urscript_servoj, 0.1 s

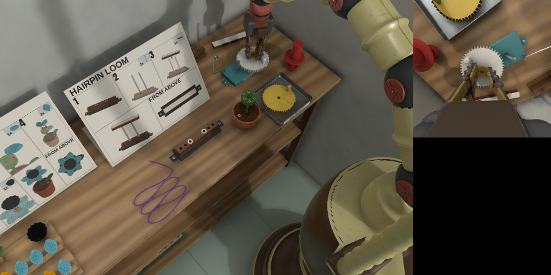R joints 3 44 25 63 0 47 -167, 747 -43 60, -1 0 -100, 28 96 0, 25. Torso joints 261. Base. Camera -14 569 1145, 42 -24 -87, -47 -88 1
servoj([0.0597, 0.7734, 0.4396, 1.1016, -0.0027, 0.8259, -2.9159])
rq_move(206)
set_torso([0.261])
set_base([0.000, 0.000, 0.0000])

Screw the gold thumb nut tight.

servoj([0.0613, 0.7755, 0.4378, 1.0995, 0.0047, 0.8306, -2.9038])
rq_move(221)
set_base([0.000, 0.000, 0.0002])
